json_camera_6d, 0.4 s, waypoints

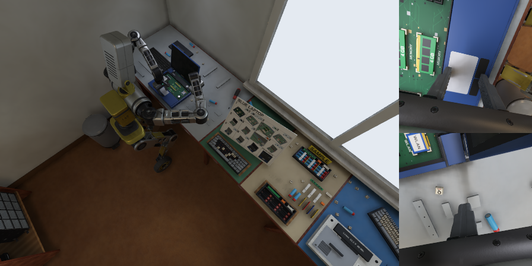R -10 -301 1440, 12 33 94, 73 -67 13, 0. L -291 -335 1507, 3 41 91, -74 62 -26, 50. Base. Camera 1268, -2 -41 -91
{"right": {"position": [-0.010, -0.301, 1.440], "rotation": [-0.668, -0.671, 0.322, 0.734, -0.666, 0.134], "gripper": 0.000}, "left": {"position": [-0.291, -0.335, 1.507], "rotation": [0.670, 0.669, -0.323, -0.742, 0.618, -0.260], "gripper": 0.050}, "base": [0.000, 0.000, 0.000]}

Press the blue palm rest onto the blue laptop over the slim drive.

{"right": {"position": [-0.011, -0.301, 1.440], "rotation": [-0.668, -0.671, 0.322, 0.734, -0.666, 0.134], "gripper": 0.000}, "left": {"position": [-0.290, -0.339, 1.511], "rotation": [0.669, 0.672, -0.318, -0.743, 0.617, -0.259], "gripper": 0.050}, "base": [0.000, 0.000, 0.000]}
